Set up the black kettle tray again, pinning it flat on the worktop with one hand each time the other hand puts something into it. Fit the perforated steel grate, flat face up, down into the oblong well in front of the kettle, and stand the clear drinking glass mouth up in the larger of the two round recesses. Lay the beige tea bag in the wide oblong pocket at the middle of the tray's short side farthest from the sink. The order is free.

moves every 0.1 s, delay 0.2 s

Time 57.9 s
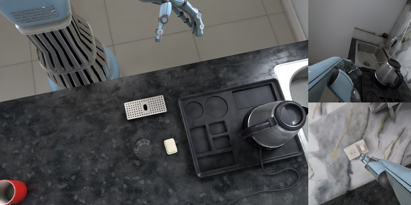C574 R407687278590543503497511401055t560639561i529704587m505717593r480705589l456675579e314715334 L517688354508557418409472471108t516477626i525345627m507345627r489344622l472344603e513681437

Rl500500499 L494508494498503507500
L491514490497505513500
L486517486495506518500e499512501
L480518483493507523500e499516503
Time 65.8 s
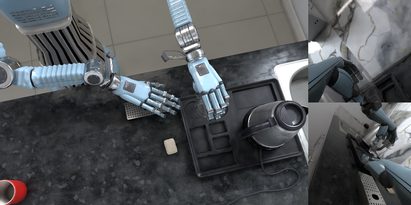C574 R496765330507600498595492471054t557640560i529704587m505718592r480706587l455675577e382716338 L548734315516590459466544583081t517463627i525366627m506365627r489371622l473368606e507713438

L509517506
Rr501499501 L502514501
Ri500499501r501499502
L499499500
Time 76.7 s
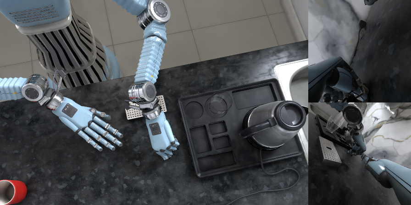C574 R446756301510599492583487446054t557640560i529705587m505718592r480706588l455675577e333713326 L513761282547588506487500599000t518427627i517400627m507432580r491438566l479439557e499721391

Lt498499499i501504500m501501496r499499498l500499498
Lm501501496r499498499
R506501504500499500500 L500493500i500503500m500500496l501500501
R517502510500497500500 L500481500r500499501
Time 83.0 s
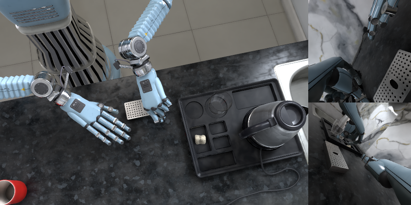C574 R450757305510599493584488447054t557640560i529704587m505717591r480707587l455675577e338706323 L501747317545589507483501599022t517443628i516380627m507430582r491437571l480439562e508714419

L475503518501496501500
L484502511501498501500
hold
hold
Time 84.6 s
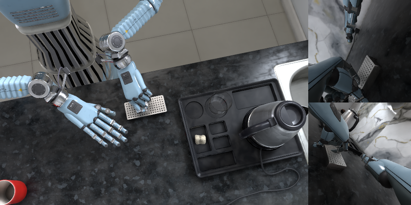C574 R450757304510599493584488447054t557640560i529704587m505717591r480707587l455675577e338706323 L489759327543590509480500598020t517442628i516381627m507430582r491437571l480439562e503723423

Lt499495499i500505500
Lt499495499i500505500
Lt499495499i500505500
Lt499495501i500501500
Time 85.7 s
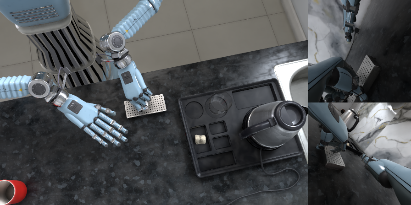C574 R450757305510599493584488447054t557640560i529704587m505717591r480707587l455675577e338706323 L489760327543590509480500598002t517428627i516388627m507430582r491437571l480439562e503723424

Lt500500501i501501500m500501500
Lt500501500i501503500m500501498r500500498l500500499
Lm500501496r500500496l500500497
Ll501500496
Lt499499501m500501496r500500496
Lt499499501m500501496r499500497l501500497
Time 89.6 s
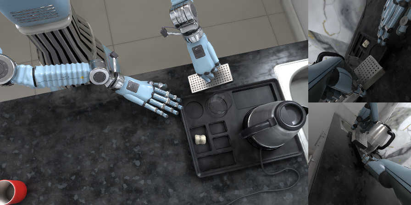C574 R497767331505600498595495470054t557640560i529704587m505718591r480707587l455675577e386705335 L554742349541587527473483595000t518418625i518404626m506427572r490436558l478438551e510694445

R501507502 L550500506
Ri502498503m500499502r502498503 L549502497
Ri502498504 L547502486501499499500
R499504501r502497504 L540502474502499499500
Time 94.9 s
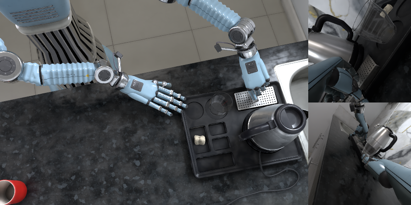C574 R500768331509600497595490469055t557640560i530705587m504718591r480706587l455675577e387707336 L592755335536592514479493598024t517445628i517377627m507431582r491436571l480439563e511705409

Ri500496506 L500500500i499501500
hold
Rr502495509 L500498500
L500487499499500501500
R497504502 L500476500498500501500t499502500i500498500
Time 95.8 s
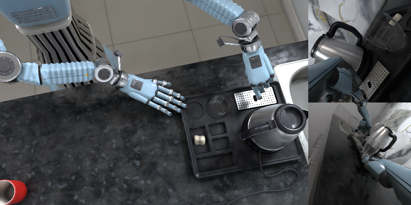C574 R498765331507600497594493467053t557640560i529701592m504718591r482702595l455675577e386705334 L592745337531595505479502598027t517447628i516375627m507431582r491436571l480439563e513702415

R464490483500505500500i500503495r498504493e468496483 L497483517485498508500i500497500
R465494483499505500500r498504493e469497486 L497484516485498507500t500505500i500496500
R472496487500504500500e474498489 L498485516485499507500
R480498491500503500500 L498486516486499507500t500504500i500497500
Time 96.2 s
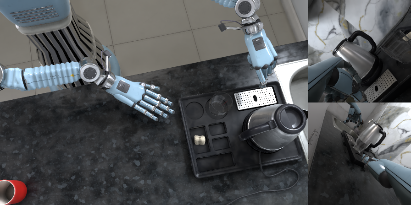C574 R484760324507600496591492460054t557640560i530704588m504718591r481705590l455675577e373703327 L590737343520596482475523594033t516450628i516371627m507431582r491436571l480439563e511705425

R490499495r500501499 L499489514488499506500
L499493510492499505500
L500496505496499503500
R499500500
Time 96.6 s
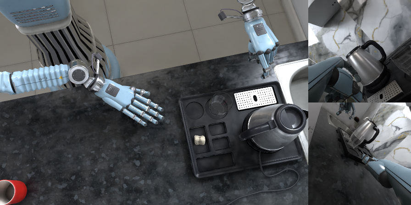C574 R479760322507600496590492458054t557640560i530704587m504718591r480706587l455675577e368704325 L589732348512593466471537589037t517454628i516368627m507431582r491436571l480439563e510709430

hold
hold
hold
hold
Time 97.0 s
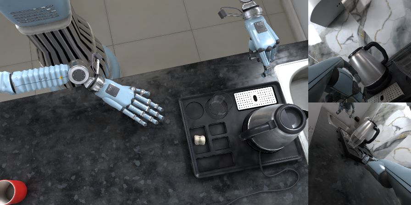C574 R479760322507600496590492458054t557640560i530704587m504718591r480706588l455675577e368703325 L589731348512593465471537588038t517454628i516368627m507431582r491436571l480439563e510709430

hold
hold
hold
hold
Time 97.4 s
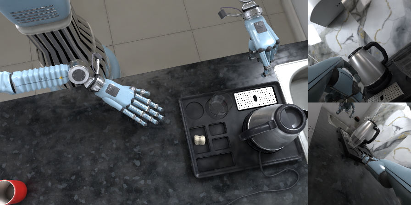C574 R479760322507600496590492458054t557640560i530704587m504718591r480706588l455675577e368703325 L589732348512593465471537588038t517454628i516368627m507431582r491436571l480439563e510709430

hold
hold
hold
hold
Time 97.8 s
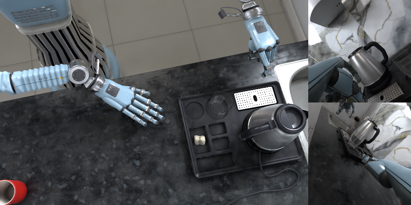C574 R479760322507600496590492458054t557640560i530704587m504718591r480706588l455675577e368703325 L589732348512593465471537588038t517454628i516368627m507431582r491436571l480439563e510709430

done
